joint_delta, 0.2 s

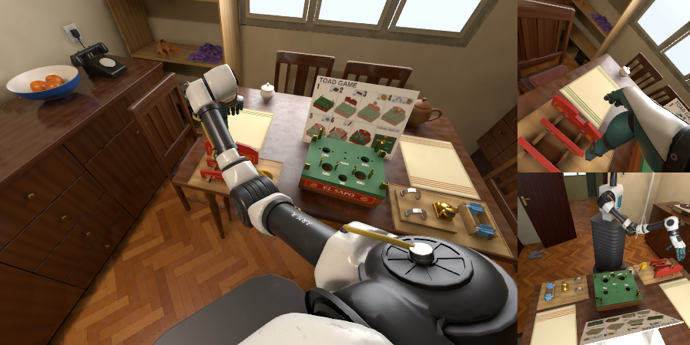R joints 52 -3 71 -21 -88 27, 658 -260 236, 0 0 -100, 86 -51 0, 96, tips 15 -12 123, 21 106 124, 4 106 125, -13 107 122, -28 104 102. Torso joints 347. Base. Head -30 48. Camera 78 -42 684, 55 -33 -77, -50 -87 2

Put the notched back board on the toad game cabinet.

R502502459494532526486t500512501i500488501m500488500r500488500l500491505 B500500500 E501500
